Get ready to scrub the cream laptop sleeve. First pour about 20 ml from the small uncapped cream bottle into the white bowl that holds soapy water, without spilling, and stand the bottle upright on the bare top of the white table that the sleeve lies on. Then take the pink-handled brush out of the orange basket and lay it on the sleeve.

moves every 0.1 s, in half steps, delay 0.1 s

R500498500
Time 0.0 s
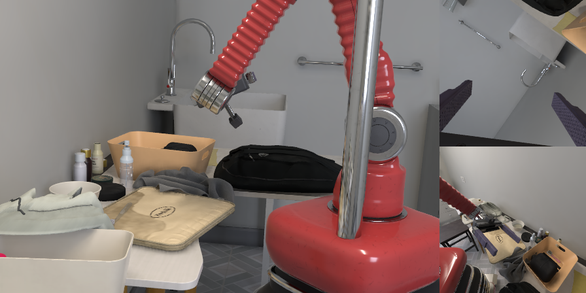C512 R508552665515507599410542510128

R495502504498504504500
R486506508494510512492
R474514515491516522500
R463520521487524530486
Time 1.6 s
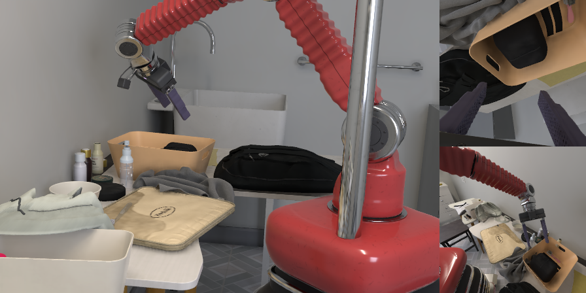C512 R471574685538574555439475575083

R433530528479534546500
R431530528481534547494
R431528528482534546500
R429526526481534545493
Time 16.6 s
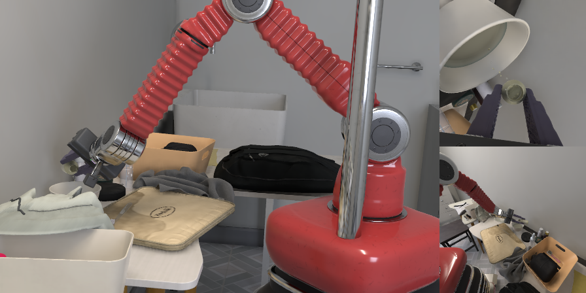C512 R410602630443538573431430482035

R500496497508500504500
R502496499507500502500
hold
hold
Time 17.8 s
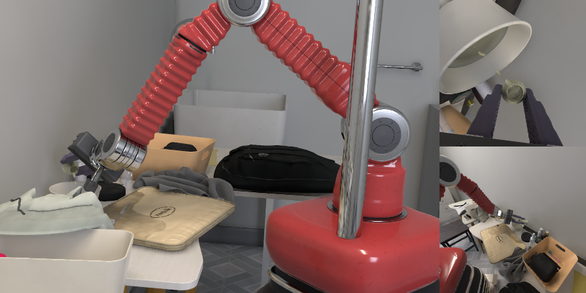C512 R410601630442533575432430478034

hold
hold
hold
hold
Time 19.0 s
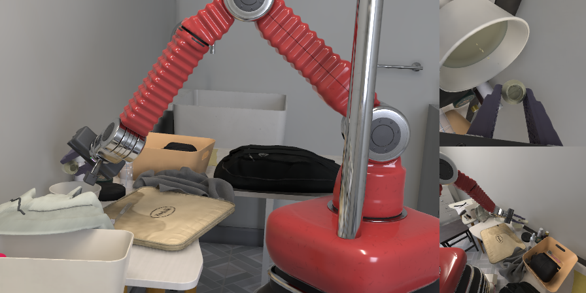C512 R410602630444543571429431486034

R509492498460518487500
R514488499464528489500
R517486500466534491500
R519486495467534493500
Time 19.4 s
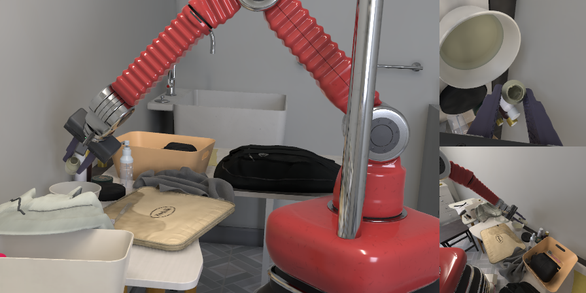C512 R412600630458565563424437515034

R523488480465534494500
R528488461465532497500
R535490431463530501500
R543492405464526505500
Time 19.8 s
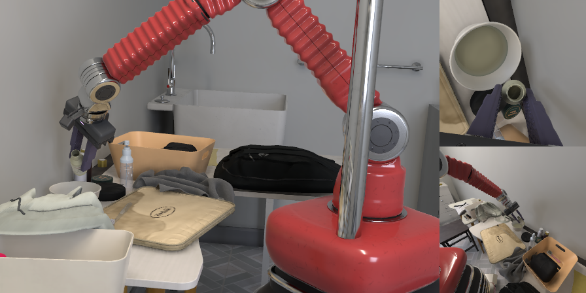C512 R417598624474581553430446547034

R548494391463524508500
R551494389462526509500
R550494387460526507500
R548494388460526507500
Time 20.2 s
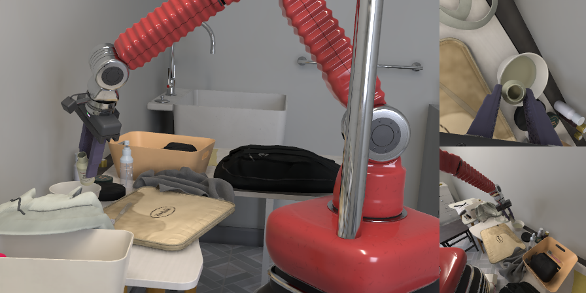C512 R426597601475591534444458572034

R548492388460524507500
R548494388462524509500
R548504388462524509500
R548516391463524508500
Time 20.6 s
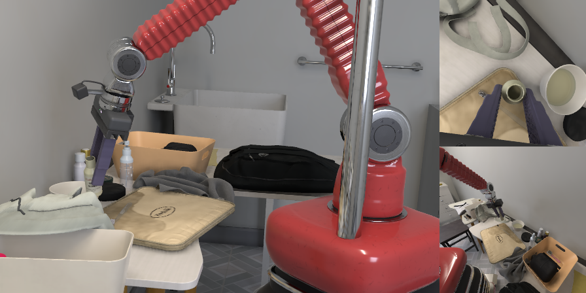C512 R435596578473595513461476589034

R542538400468520507500
R538556411474516505500
R532564430480512503500
R526558445485508504500
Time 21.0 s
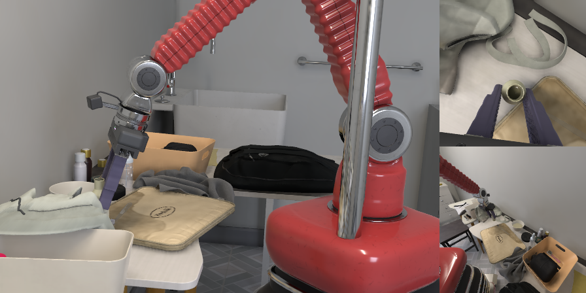C512 R443605558469595497475494597034

R517548467490506503500
R511538482
R505530494
R503526498
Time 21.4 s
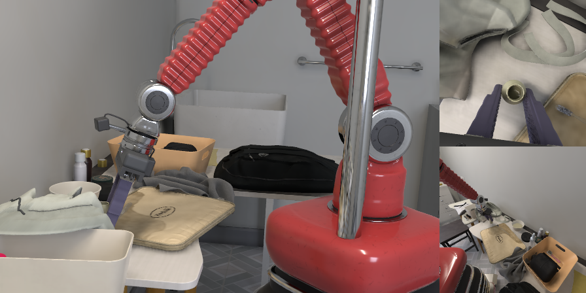C512 R445615551467594493478500598034

hold
R502504499
hold
R500498500
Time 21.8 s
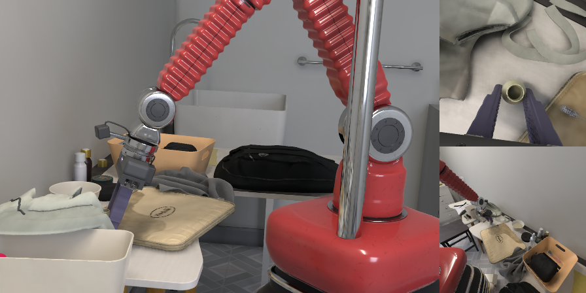C512 R446618551467594493478500598034

hold
hold
hold
R500498500
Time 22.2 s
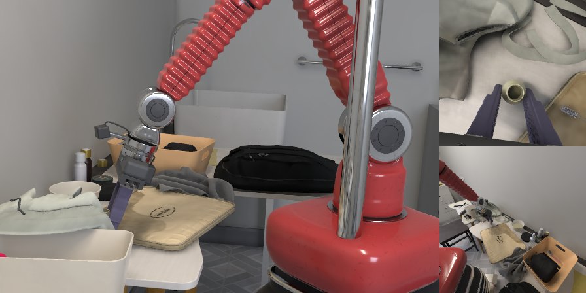C512 R445618551467594493478500598034

hold
hold
R500500500
R500504500
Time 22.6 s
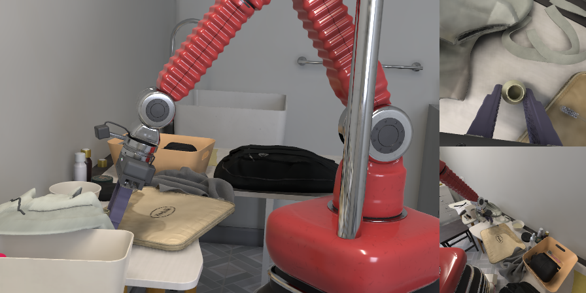C512 R445618551467594493478500598034

R500498500
hold
hold
hold
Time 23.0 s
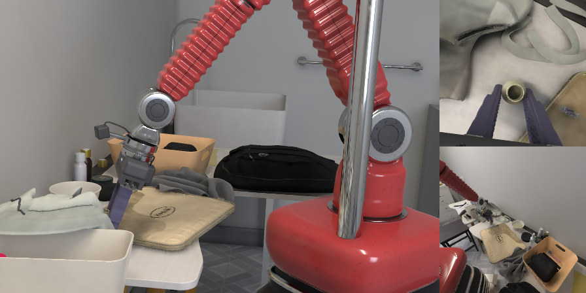C512 R445618551467594493478500598034

hold
hold
R500498500500500500516
hold
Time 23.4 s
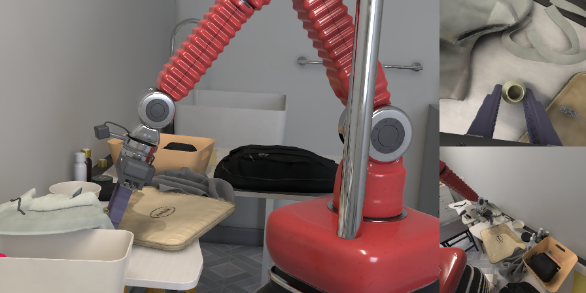C512 R445618551467594493478500598034

hold
hold
hold
hold
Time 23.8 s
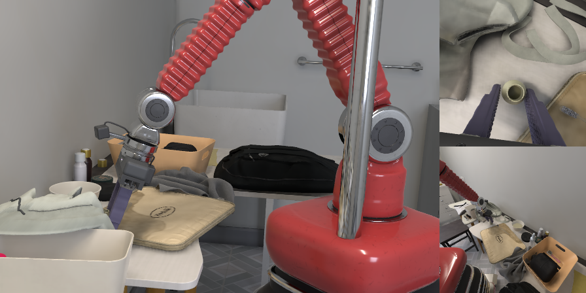C512 R445618551467594493478500598044

hold
hold
R507480502
R515458504
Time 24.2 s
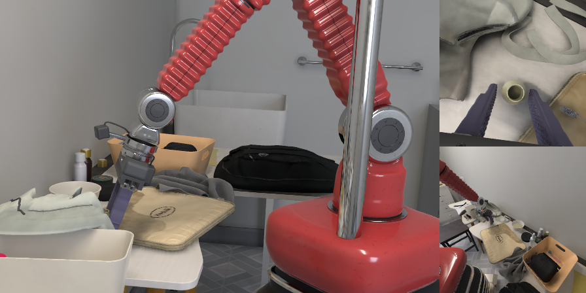C512 R445618551467594493478500598050

R522432506
R527416509
R527408525502496499500
R522412546506492498500
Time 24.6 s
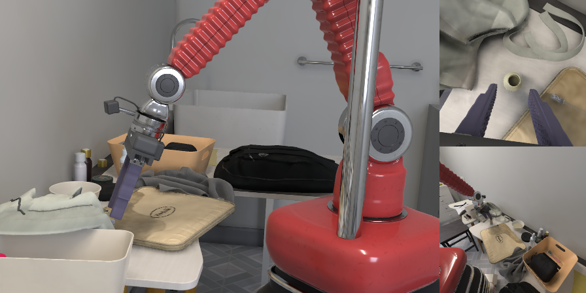C512 R450603553466594493478499597050

R508434574512484496500
R497458595517478492497
R489474608517476492500
R487478612518476494500
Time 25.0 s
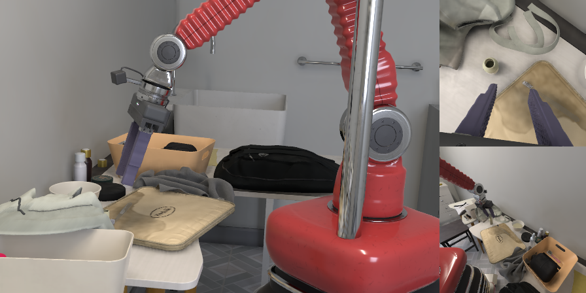C512 R452592566470595496467494594050

R486478614521476494500
R486478614521476494500
R486480614520476493500
R486480614520476493497
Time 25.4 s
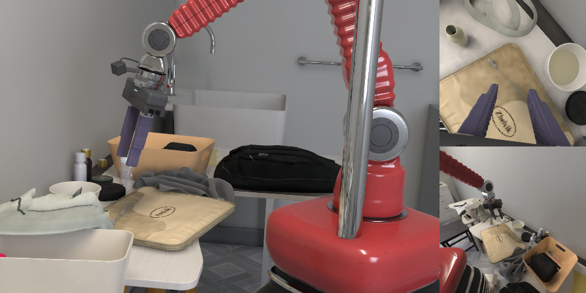C512 R450587593474597504449483584047

R485480612520476493500
R487482612517476492497
R487484612517478490500
R487484612517478490496
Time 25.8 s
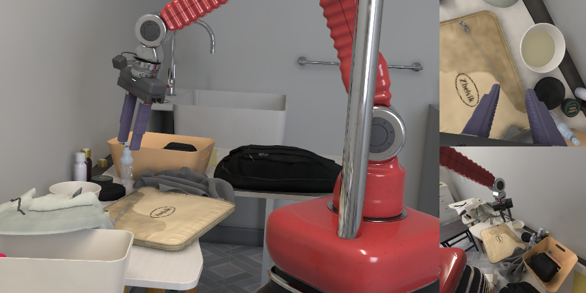C512 R448583616479597511434478571041

R487486612516478488500
R487486612515478486496
R487486612515478486500
R487488612515478486496
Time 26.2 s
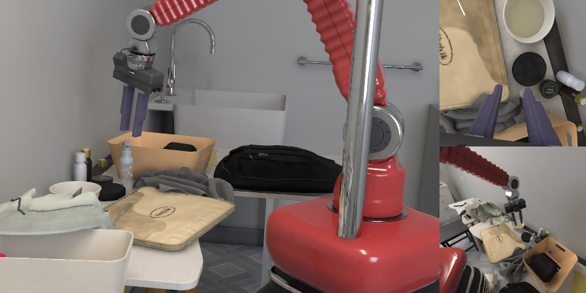C512 R446580640486597518421478557033

R487488612514480485500
R487490612514480485497
R487492612514480485500
R489496611514480485497
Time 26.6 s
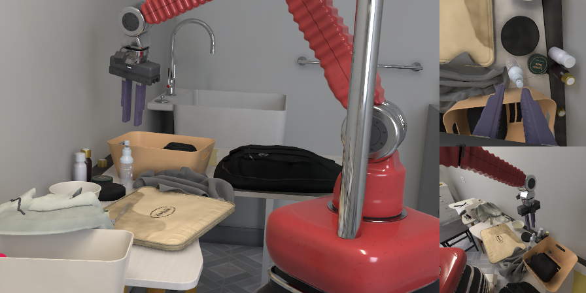C512 R444578661493597524412483544026

R489510608513484488500
R490528606510486490500
R490550596508490494500
R491566584505494496500
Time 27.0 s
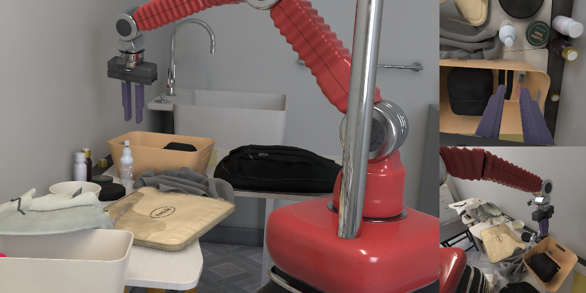C512 R442582686500595530405490531023

R494576575
R495582569
R493576560
R494566552
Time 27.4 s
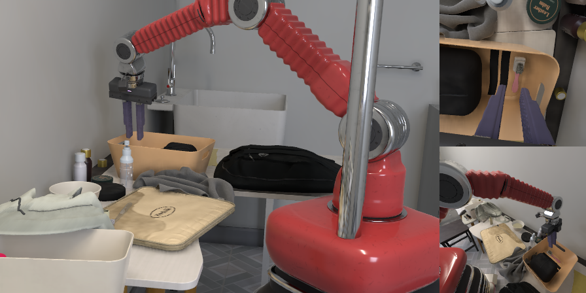C512 R441599702501595531405491529023

R496548538
R499530526
R498512511
hold
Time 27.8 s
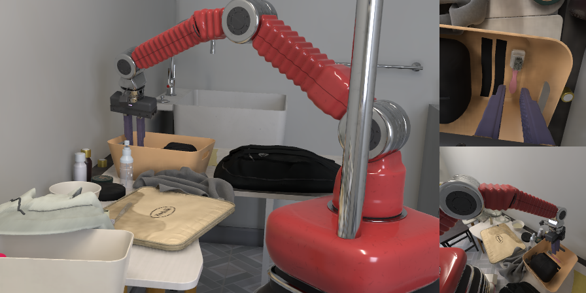C512 R440608710500595532405490529023

hold
R500496500
R500500500
R498514504
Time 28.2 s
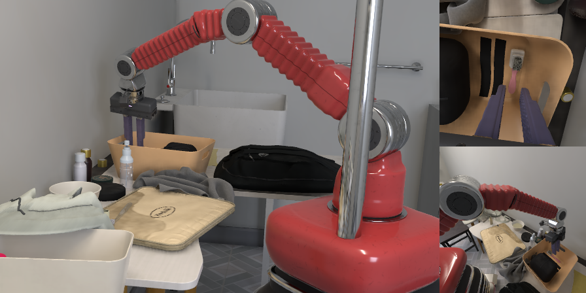C512 R440608710500595532405490529023

R497530510
R497542512
R497546512
R498540511
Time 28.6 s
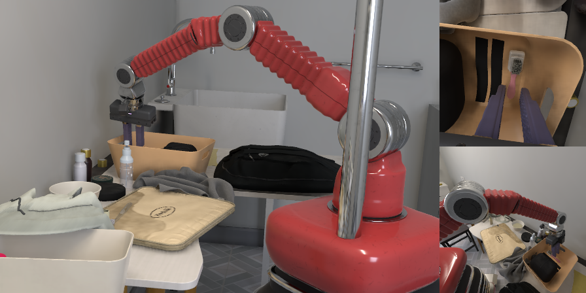C512 R440615712500595532405490529023

R502532509
R502524506
R501520504
R501510502
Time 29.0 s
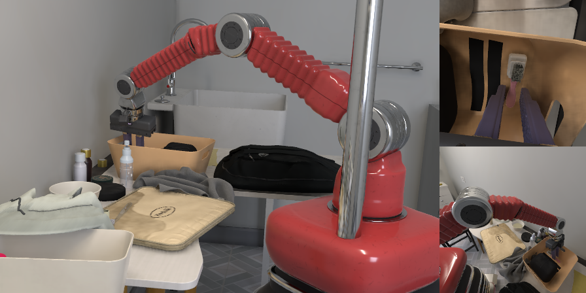C512 R440623714500595532405490529023

hold
R500498500
hold
R500496500500500500485
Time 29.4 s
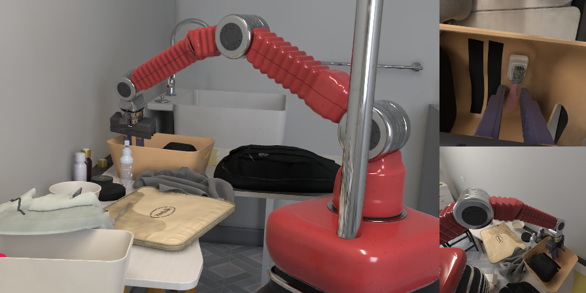C512 R440624714500595532405490529023

hold
hold
hold
hold
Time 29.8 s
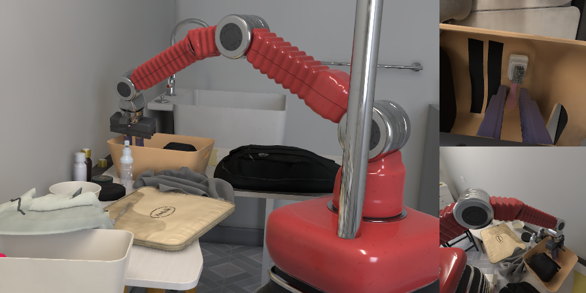C512 R440624714500595532405490529017

hold
R502498499
hold
hold
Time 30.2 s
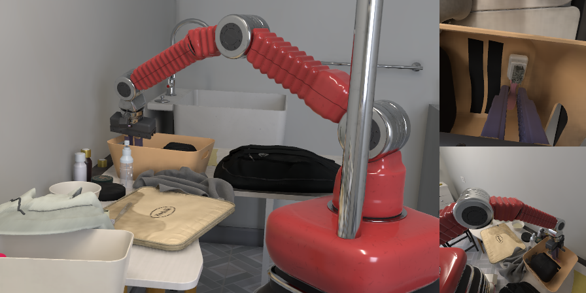C512 R440624714500595532405490529015

hold
hold
R502498499
hold
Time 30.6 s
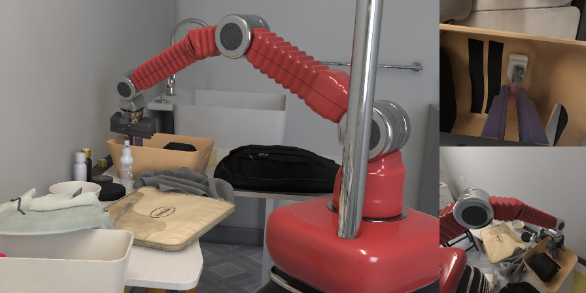C512 R440624714500595532405490529015

hold
R504480495
R506458491
R508432484
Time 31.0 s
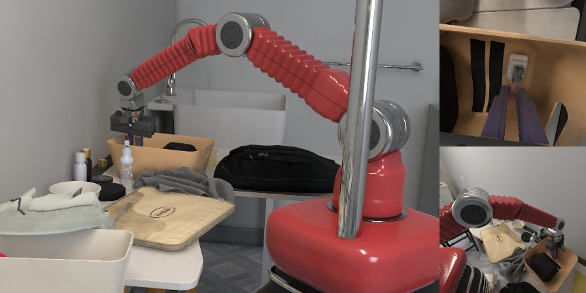C512 R440621713500595532405490529015

R510418477
R511404469
R512398463
R513396458
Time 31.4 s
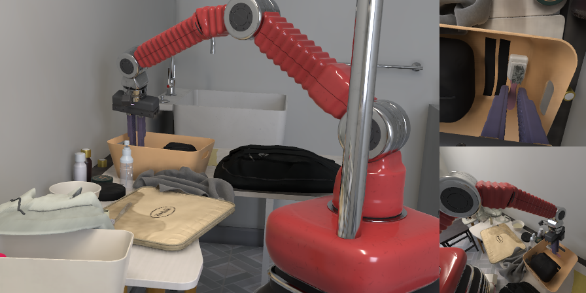C512 R442604708500595532405490529015

R515400454
R521412441499498498500
R524428426499494498500
R527454409500492500500
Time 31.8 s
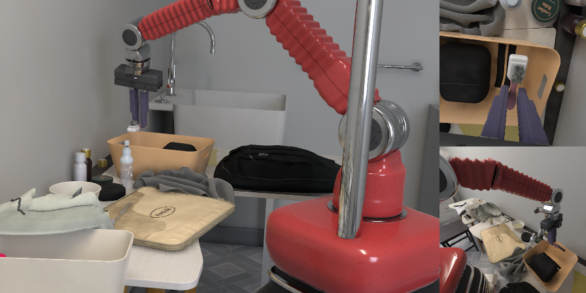C512 R445585697499595532404490528015

R531478401500490500500
R533496395499488498500
R533502395499488498500
R533506395499488498500
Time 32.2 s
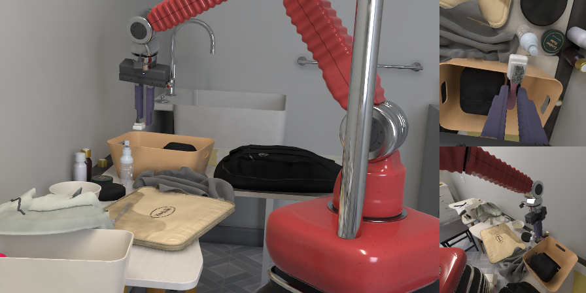C512 R451581676497594533403490520015

R533506395497488500500
R534512396497488500500
R533520397499490498500
R531532401499490498500
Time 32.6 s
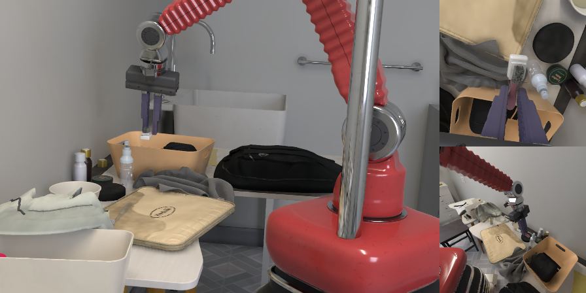C512 R457583657494594532401490513015

R530542404499492498500
R529554410
R527564417497498500500
R525572423497498500500
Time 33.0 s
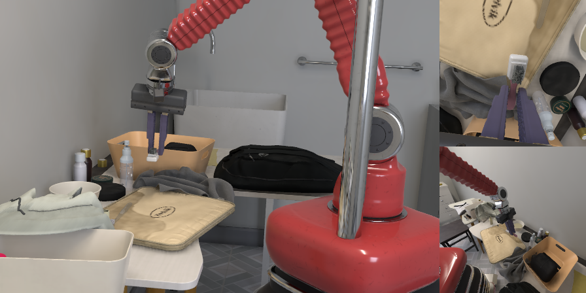C512 R463594634493594532401490507015

R524576429
R522572436
R517562447
R511550462
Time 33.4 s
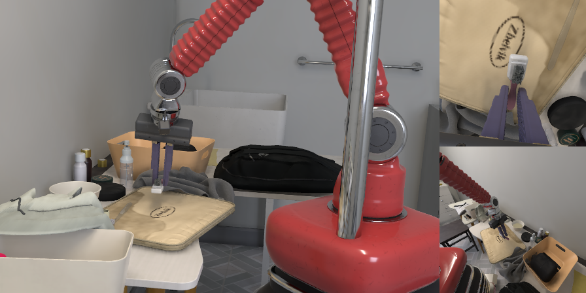C512 R467610620493595532401491507015

R507540477
R504532489
R502524496
R502514499
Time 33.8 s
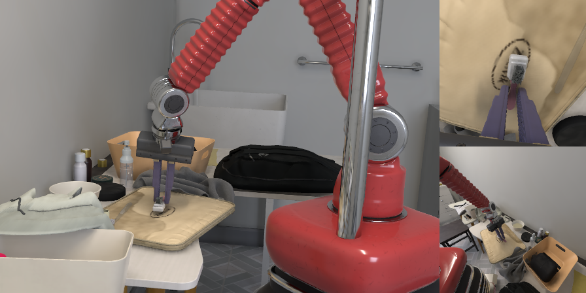C512 R469618616493595531401491507015

hold
hold
hold
hold
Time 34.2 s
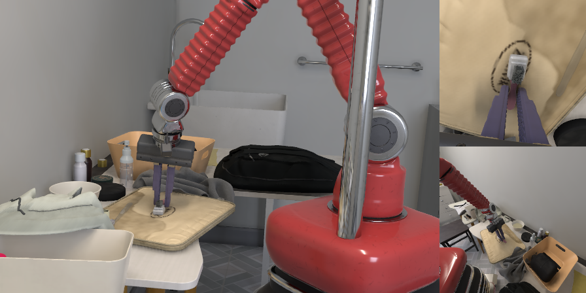C512 R469620616493595531401491507015

R500498500500500500510
hold
hold
hold
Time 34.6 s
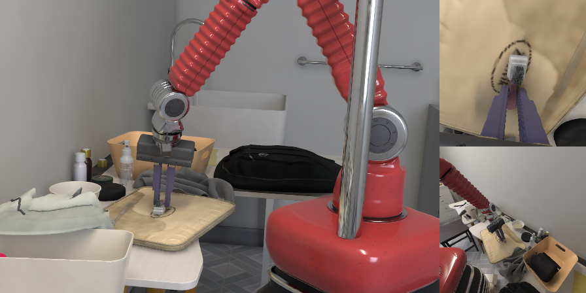C512 R469620616493595531401491507015

hold
hold
hold
hold
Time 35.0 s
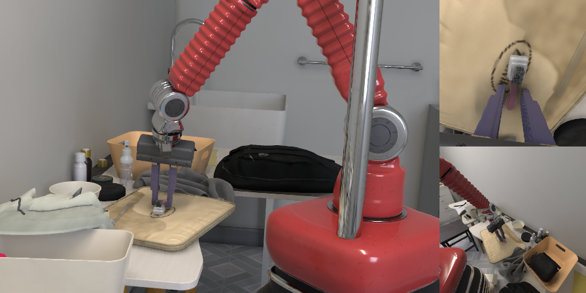C512 R469620616493595531401491507025

R502480493
R503460488500500500506
R509436486503500500500
R515420486506500501525
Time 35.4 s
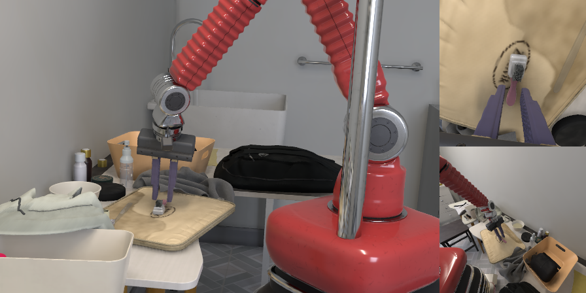C512 R469615614493595531401490507025

R527406492512500503500
R534402502515500504530
R533410507515500504500
R529426508514500502517
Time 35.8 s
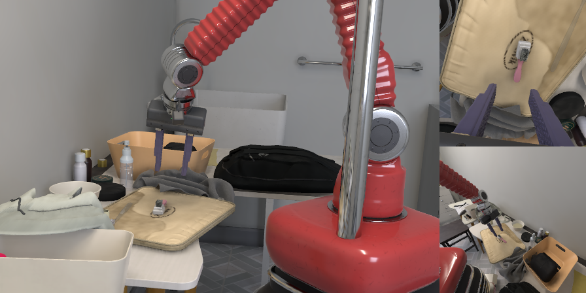C512 R475595613491591539401487505057

R522446506511500502500
R515464504508502501500
R508482501
R503492500
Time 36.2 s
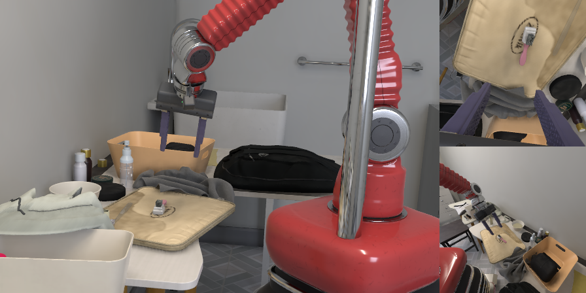C512 R479586614489588546401485505070

hold
hold
hold
hold
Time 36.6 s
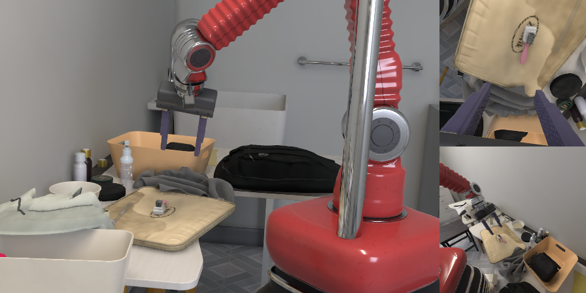C512 R479585614490588546401486505070

hold
hold
hold
hold
